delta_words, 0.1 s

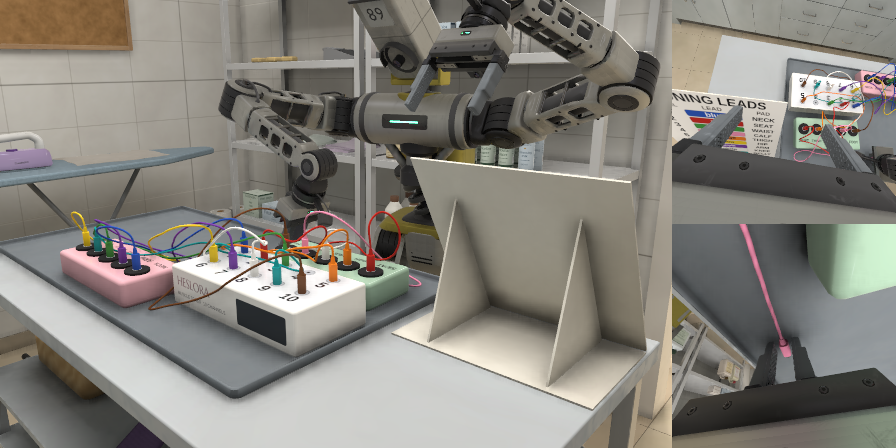R -108 367 1220, -34 88 33, -70 0 -71, 21. L 156 49 862, -48 79 -39, -64 0 77, 110. Base. Camera 388, 0 26 97, 100 2 0

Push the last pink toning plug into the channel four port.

R right 0 close 21 L right 0 B500500500
